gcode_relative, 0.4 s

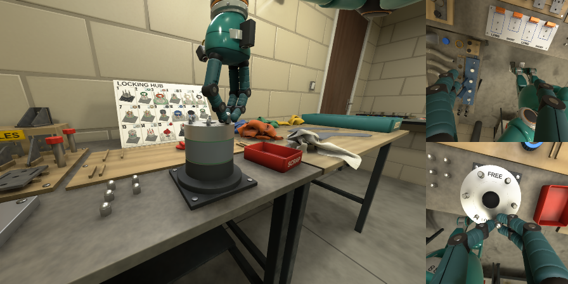R 366 -255 1000, 0 0 -100, 8 -100 0, 2, tips 0 -11 145, 12 7 147, -12 8 146. L 339 403 1263, 0 0 -100, 0 -100 0, 126, tips 0 75 145, 12 -74 147, -12 -74 147. Base. Head -40 15. Camera 175 -60 1017, 74 -62 -26, -64 -77 0

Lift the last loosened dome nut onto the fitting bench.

T1 G91 G1 X-2.0 Y-0.6 Z-0.3 A0.0 B0.0 C35.0 S0.0
